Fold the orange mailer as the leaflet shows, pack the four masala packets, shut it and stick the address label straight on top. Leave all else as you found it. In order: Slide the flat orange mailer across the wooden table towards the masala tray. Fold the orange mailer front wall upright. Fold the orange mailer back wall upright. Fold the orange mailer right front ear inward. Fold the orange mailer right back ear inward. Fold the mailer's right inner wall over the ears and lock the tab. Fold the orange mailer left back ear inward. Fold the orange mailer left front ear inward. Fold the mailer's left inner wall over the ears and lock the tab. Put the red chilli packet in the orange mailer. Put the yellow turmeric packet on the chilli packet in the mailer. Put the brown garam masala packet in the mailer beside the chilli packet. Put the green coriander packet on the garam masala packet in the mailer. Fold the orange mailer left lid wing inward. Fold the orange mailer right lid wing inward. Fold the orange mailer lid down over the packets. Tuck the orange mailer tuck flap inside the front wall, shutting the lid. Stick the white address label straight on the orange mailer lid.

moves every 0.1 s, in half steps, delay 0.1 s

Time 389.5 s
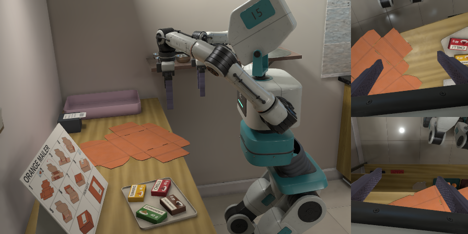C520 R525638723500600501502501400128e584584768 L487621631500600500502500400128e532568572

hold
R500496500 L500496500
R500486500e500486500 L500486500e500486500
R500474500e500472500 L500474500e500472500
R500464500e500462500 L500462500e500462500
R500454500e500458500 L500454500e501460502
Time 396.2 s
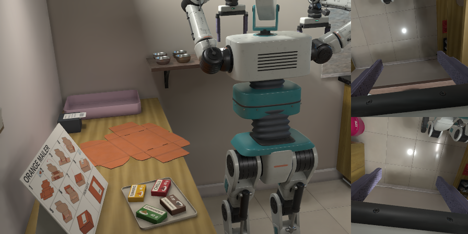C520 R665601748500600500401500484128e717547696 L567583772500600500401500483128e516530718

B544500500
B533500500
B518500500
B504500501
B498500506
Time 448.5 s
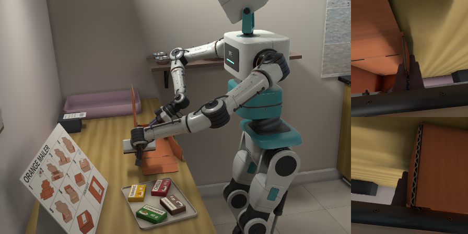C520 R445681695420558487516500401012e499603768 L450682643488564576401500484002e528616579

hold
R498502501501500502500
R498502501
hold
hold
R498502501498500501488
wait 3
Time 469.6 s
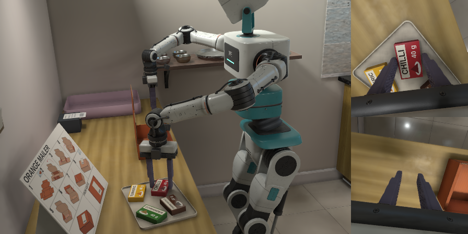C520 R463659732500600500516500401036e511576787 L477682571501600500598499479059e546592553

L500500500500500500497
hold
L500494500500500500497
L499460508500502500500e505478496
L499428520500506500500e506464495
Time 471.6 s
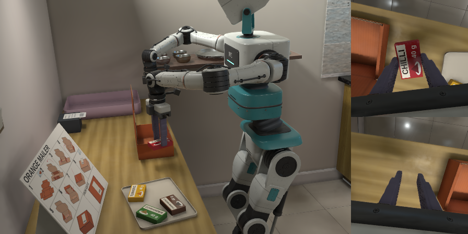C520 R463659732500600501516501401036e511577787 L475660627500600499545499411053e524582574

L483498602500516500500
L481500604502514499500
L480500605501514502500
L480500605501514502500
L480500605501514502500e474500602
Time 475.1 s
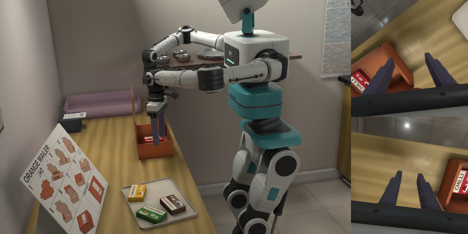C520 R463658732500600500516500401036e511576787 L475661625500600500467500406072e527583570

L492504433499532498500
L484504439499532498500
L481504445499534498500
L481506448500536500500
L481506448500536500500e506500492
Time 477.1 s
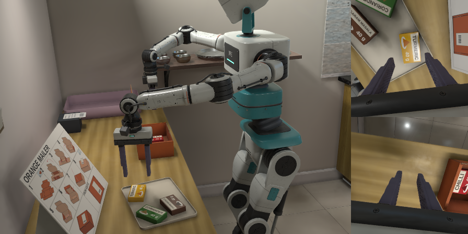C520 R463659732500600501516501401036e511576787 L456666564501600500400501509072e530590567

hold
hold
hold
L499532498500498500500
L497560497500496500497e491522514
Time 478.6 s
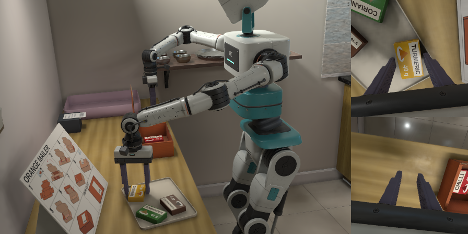C520 R463659732500600500516500401036e511576787 L455682563500600500400500508063e528597571

L500500500500500500497
hold
L500500500500500500497
hold
L500500500500500500497
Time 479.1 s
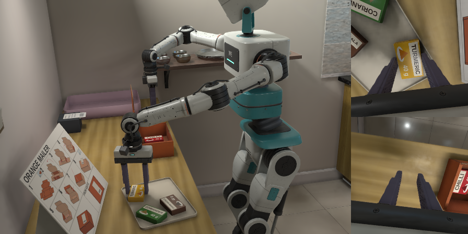C520 R463659732500600500516500401036e511576787 L455682563500600500400500508057e528597571

hold
L500500500500500500497
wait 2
L501462507500498500500
L502426517500492500500
L508434530500482500500
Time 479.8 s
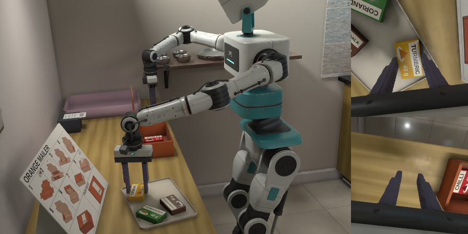C520 R463659732500600501516500401036e510576787 L455677564500600500400500507053e529593568

L515466545500474500500
L519484550500468500500
L521488551502464499500e512486487
L522488555502464499500e506486492
L520488554500464500500e505486493
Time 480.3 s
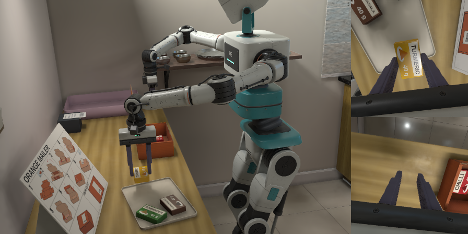C520 R463659732500600501516500401036e511576787 L460669577500600499402500479053e533589564

L520488554500464500500
L520490554502464499500
L520488554502464499500
L520488554502462499500
L520488554500462500500
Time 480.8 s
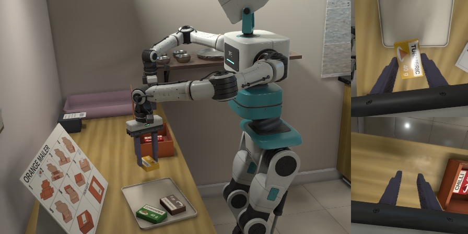C520 R463659732500600501516500401036e511576787 L465665592500600499415500447053e533586563

L520490554500464500500
L520490554502464499500
L520488554502464499500e494486508
L520488554500464500500
L520488554500464500500
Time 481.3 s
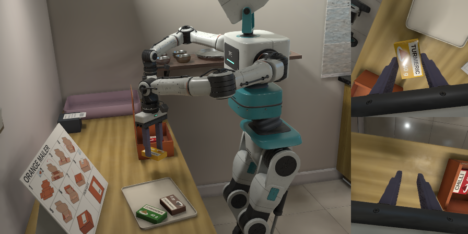C520 R463658732500600501516500401036e511576787 L470663606500600500436500423053e532584564

L517490557502466499500
L516490561502466499500
L509492569500468500500
L500494577500472500500
L492496589502476499500e460494558
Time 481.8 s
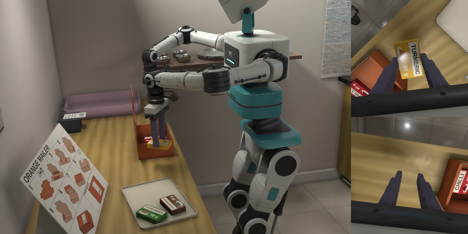C520 R463659732500600501516501401036e510576787 L475660624500600499467499406053e525583573

L488498596502478499500
L483500599501478502500
L482500601501478502500
L480500602500480500500
L480500602500480500500e472498596
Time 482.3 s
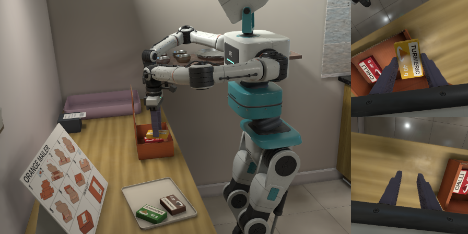C520 R463659732500600501516501401036e510576787 L470659651501600500488500401053e514584595

L480500602501480502500
L479500601500480503500
L483510594501482502500
L486524578501482502500
L489552549501484502500
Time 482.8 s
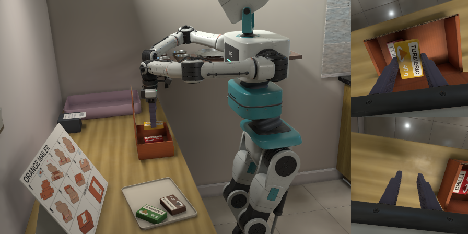C520 R463659732500600501516501401036e511576787 L465661678501600500507500400053e511587622

L493574522501488502500
L497572505
L500554500500498503513e501522510
L500528500498498501500
hold
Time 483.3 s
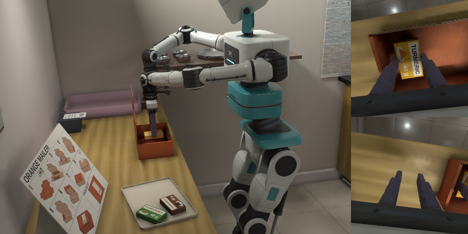C520 R463658732500600501516500401036e511576787 L464677683500600500515500401053e512595628

hold
hold
hold
L500494500
L499456498
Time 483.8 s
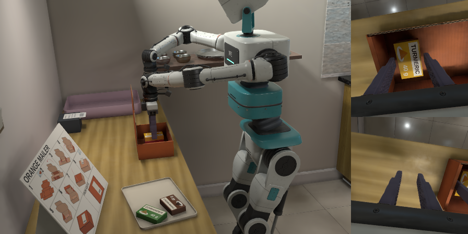C520 R463659732500600500516500401036e511576787 L464677683500600500515500401066e512595628

L500420494500500500506
L506424471500504500500
L512450444500508500500
Re501500502 L514476419500512500500e501476409
L517492403500516500500e509482397
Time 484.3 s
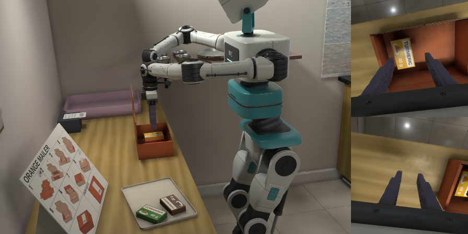C520 R463659732500600500516500401036e511576787 L466662675499600500511500401072e511585612

L520498398500516497500e516490399
L521500397500516497500e521496405
L521500397499516498500e529498406
L520498398499514498500e535496412
L519498396499514498500e538494419
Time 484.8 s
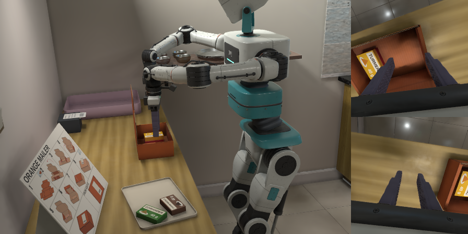C520 R463658732500600500516500401036e510576787 L471661646499600500496500400072e518583585

L519500396499516498500e542496424
L520502398499520498500e546496428
L517500398499522498500
L516502399499524498500
L515506402500526500500
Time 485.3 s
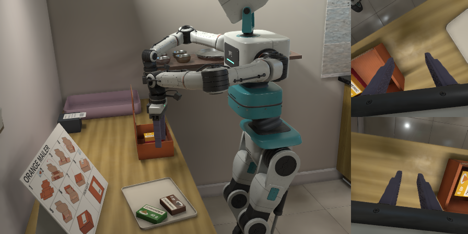C520 R463658732500600500516500401036e511576787 L476661618500600500478500403072e532583565

L514506400500528500500
L514506400499532498500
L513508402499532498500e549496462
L513508402499532498500
L513506402500532500500
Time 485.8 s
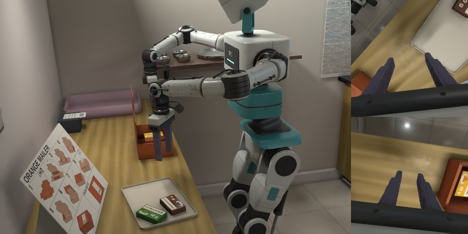C520 R463659732500600500516500401036e511576787 L480663593500600500453500412072e543584554

L514506400500532500500
L514506400498532501500
L513506402497532500500
L513508402499532498500e531502487
L513508402500532500500e528500489
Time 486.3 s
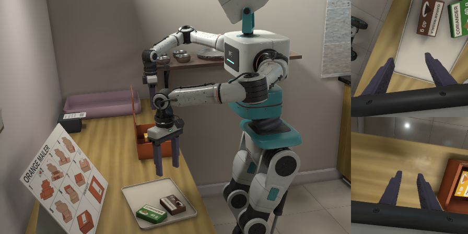C520 R463658732500600500516500401036e511576787 L484664563500600500427500432072e557585546

L513506402498532501500e523502490
L512506407498530501500e515504493
L508504442500518500500e507500496
hold
L500500500497502500500
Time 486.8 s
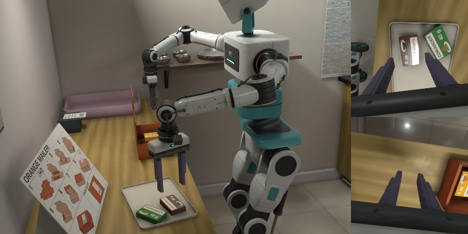C520 R463658731500600500516500401036e511576787 L487666541500600501413501451072e561586545

L498500501
hold
hold
hold
L498498501
hold
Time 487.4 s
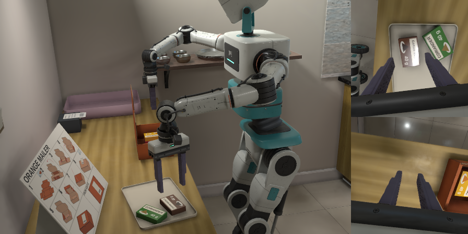C520 R463659732500600500516500401036e510576787 L487666541500600500413500451072e561586545

L500498500
hold
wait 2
L500530500
L501560502500500500497
L501564502
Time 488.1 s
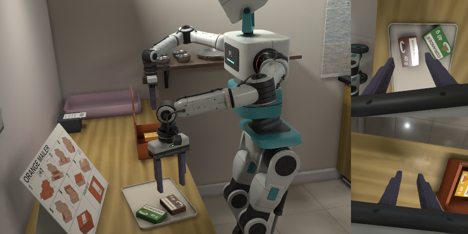C520 R463659732500600500516500401036e511576787 L487670542501600500413500451072e560588545

L502550499
L500538500
L500528500
L500516500500500500497
hold
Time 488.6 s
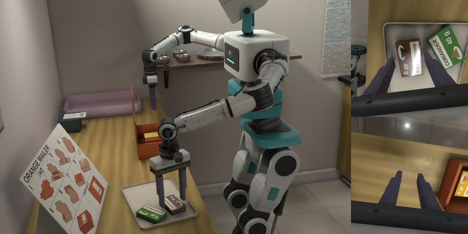C520 R463659732500600500516500401036e510576787 L487682542501600500413500451066e558592546

L500500500500500500497
hold
L500500500500500500497
hold
L500500500500500500497
